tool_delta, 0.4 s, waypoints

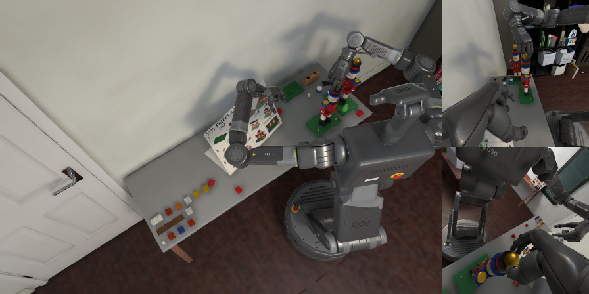R 459 1313 984, -1 100 1, -53 0 -85, 30, tips 15 24 124, 24 69 125, 6 69 125, -10 40 66, -21 39 59. L 170 1304 870, 38 86 -33, -66 0 -75, 39, tips 15 -9 124, 15 -84 125, 6 -43 74, -10 -40 66, -22 -39 60. Base. Camera 1684, -7 89 45, 100 8 0

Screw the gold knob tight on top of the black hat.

R501499500500500486494t500500500i500492500m500497500r500500500l500500499 L501500500500500500499t500500500i500499500m500500499r500500500l500500500 B500500500
